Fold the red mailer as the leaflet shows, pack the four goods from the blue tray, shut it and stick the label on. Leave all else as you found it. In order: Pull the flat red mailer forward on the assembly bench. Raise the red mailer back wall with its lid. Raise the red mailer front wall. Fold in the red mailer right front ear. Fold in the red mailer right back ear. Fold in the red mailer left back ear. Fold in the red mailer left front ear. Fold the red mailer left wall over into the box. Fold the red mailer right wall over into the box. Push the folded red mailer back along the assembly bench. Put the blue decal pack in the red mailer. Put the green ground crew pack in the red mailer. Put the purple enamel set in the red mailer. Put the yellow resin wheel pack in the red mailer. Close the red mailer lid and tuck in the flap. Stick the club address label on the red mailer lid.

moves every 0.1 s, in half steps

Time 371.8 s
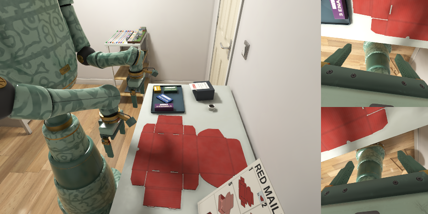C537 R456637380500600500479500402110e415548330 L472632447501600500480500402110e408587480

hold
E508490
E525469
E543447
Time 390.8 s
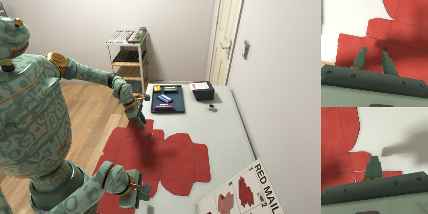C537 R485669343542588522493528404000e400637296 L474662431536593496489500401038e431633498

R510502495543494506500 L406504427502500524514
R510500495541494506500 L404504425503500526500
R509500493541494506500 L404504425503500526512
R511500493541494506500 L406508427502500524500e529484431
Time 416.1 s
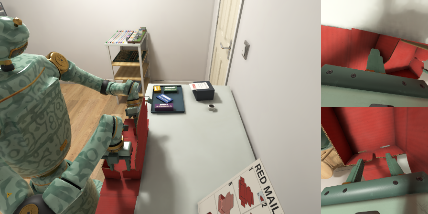C537 R458658368502600500600498494056e422619306 L469668428515589456494457410000e415646503

L492500463525496489500
L498500462523496488500
L502500464519496488500
L508500465517498488500
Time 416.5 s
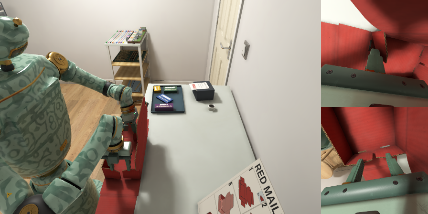C537 R458658368502600500600498494056e422619306 L468668421524593471494472404000e421645495

L520502460515498490500
L530502455511498491500
L528502463507498493500
L520502478
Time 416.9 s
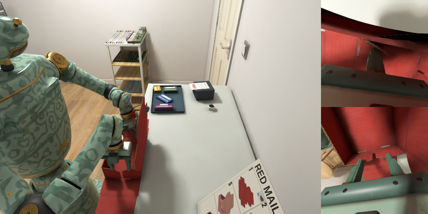C537 R458658368502600500600498494056e422619306 L473668413530593479494480402000e427644486

L511500491
hold
hold
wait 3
L506504499
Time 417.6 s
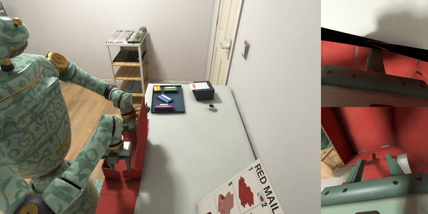C537 R458658368502600500600498494056e422619306 L474668413530593479494480402000e427644484

hold
hold
hold
L484502522495502507500
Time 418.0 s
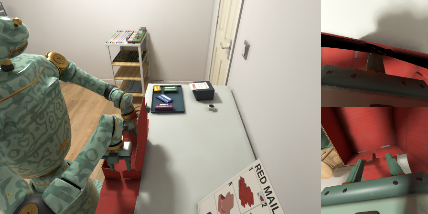C537 R458658368502600500600498494056e422619306 L474668413529593478494479402000e427644484

L467502548491502511500
L467500570487502515500e463502574
L472500579488504519500e462494578
L463500588494506523500e464480582
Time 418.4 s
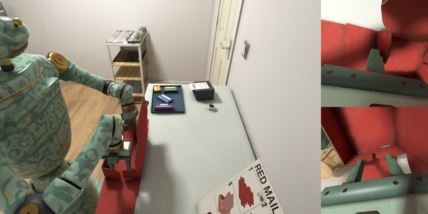C537 R458658368502600500600498494056e422619306 L466668428519594470494471405000e421644498

L447498592504506524500e468466584
L437498595508508523500e466458584
L435498591510506523500e464454580
L429500572510506519500e463460566
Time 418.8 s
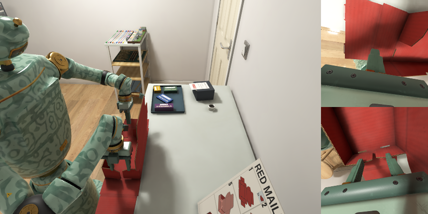C537 R458658368502600500600498494056e422619306 L453667446503597475494475403000e413637515

L424502546509504513500e465470552
L427504517507502507500e473484533
L439504494504500504500e487494513
L461502458504500502500e518512478
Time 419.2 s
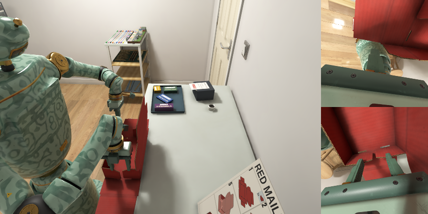C537 R458658368502600500600498494056e422619306 L439668449499598479494479402000e408633522

L483502431
L502502441
L515502470
L539500492
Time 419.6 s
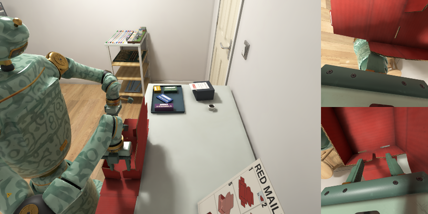C537 R458658368502600500600498494056e422619306 L440668439499598480494480402000e415636514

L564500497
L573502487e527508467
R502524498 L565502467
L549502447
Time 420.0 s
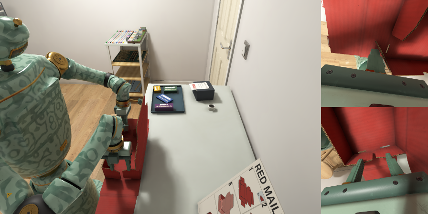C537 R458658368502600500600498494056e422619306 L453668435499598480494480402000e421637508

L536502436
L517502434
L501500434e523510445
L482500438e515512452
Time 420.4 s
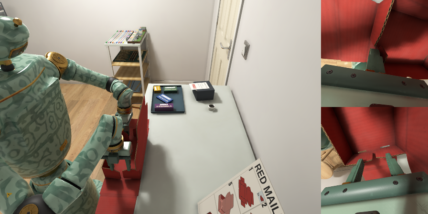C537 R458658368502600500600498494056e422619306 L455668421499598480494480402000e428638496

L468500443e510510461
L472500463
L482500478
L491502493
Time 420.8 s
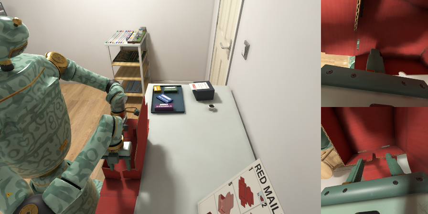C537 R458658368502600500600498494056e422619306 L450668414499598480494480402000e429639490

hold
hold
hold
L522502522
L541502546
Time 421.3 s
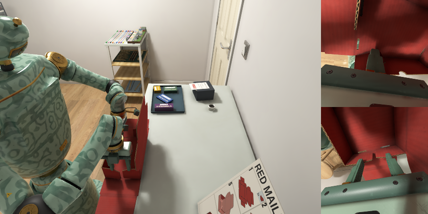C537 R458658368502600500600498494056e422619306 L451668416499598480494480402000e429639491

L540502572496500500500e475498555
L523500588490500501500e455502573
L508498598484500502500e435504587
L501496604476500502500e417500595
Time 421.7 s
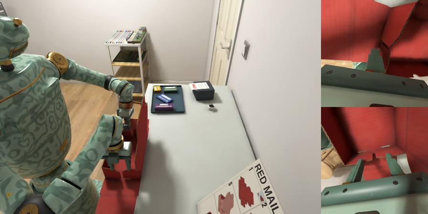C537 R458658368502600500600498494056e422619306 L456668433499596473494473404000e420639506

L494498603470500503500e405498592
L494502603468500503500e400492583
L494508595468500503500e402490566
L493514589466500501500e409490550
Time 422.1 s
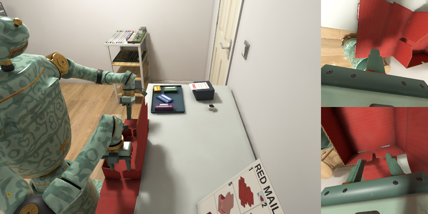C537 R458658368502600500600498494056e422619306 L454668454497588452495452413000e400638523

L495518585466500501500e417494535
L494524575470500501500e436502519
L496540543480500502500
L499554506490500501500
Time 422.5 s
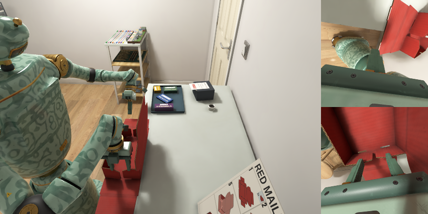C537 R458658368502600500600498494056e422619306 L452673469496575434495434425000e386638527

L500554478
L499546468
L500534460
L500520458e506524475
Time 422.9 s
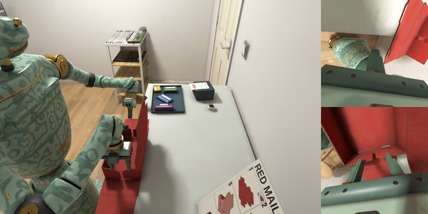C537 R458658368502600500600498494056e422619306 L452682464496574433495433426000e385645522

L501480468e509504493
L502442484e516480514
L505426491e523468524
L507428485e526468519
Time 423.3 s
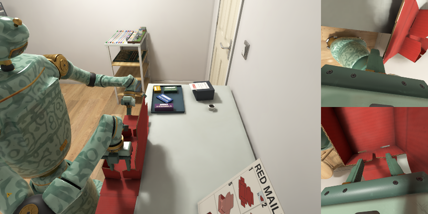C537 R458658368502600500600498494056e422619306 L452674459497575434495434425000e388643524

L509428469e537472510
L511426455502502502500e550478501
L518432442504502502500
L521436433506500499500
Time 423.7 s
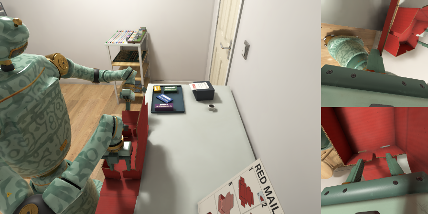C537 R458658368501600500600499494057e422619306 L454659451496576435495435424000e398637524

L525444427508500499500
L526456421508500499500
L526466417508500499500e579498442
L520476422508500499500e568500441
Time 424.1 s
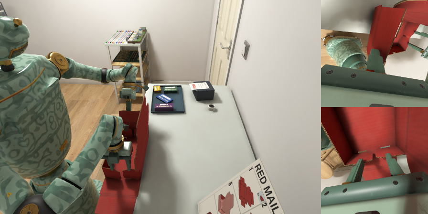C537 R458658368501600500600499494056e422619306 L458649436496580440495440420000e415635516

L514486442506498499500e548500455
L509492467504498500500
L505498485
hold
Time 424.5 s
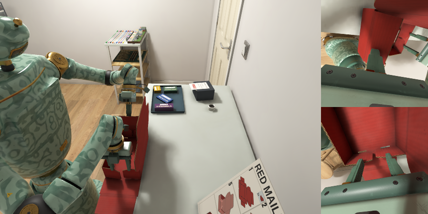C537 R458658368501600500600499494056e422619306 L459646427497582443495443418000e422634509

hold
hold
L506502495500502500524
L507506491500504500540
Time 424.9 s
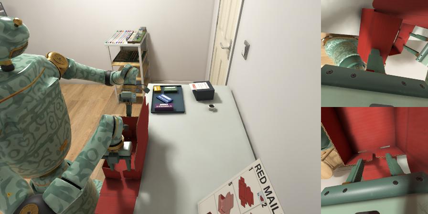C537 R458658368501600500600499494056e422619306 L460647427496582443494443418000e422634509

L509516489502504500540
L507526487504502500540
L504536479510500499540
L501540472518500500540
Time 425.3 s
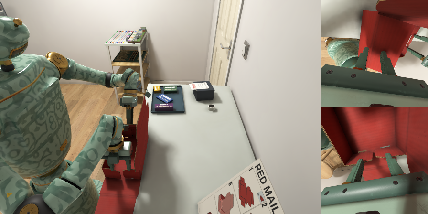C537 R458658368502600500600498494056e422619306 L460652424496585447493447415040e423636506

L499534472524500500529
L500528480524500498518
L501524488524500498500
L503522490524500496496e519494474
